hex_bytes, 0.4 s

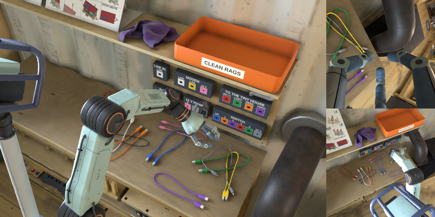R 195 1015 861, 73 65 -24, -1 -34 -94, 29, tips 0 -22 147, 20 11 146, -19 11 146. Base. Camera 1298, 0 70 72, 100 0 0

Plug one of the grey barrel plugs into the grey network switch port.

4A9470A7C5F27F896DCC6800800800800800800800800800800800800
